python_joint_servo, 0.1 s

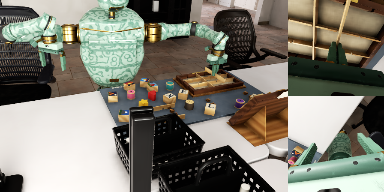R joints 122 74 -77 133 -120 135 -137, 396 -303 195, 1 -1 -100, -51 -86 0, 110. L joints 113 116 -92 110 126 -112 43, 310 595 74, 0 0 -100, -22 98 0, 3. Torso joints 145. Base. Camera 1599 -49 681, -86 15 -49, 15 99 3
right.servo_j([2.133, 1.289, -1.336, 2.324, -2.087, 2.354, -2.387])
right.gripper.move(0.110)
left.servo_j([1.973, 2.023, -1.604, 1.916, 2.192, -1.962, 0.754])
left.gripper.move(0.003)
torso.move(0.145)
base.move(0.000, 0.000, 0.000)

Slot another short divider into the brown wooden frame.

right.servo_j([2.135, 1.289, -1.334, 2.326, -2.087, 2.356, -2.387])
left.servo_j([1.973, 2.025, -1.620, 1.918, 2.170, -1.943, 0.749])
left.gripper.move(0.000)
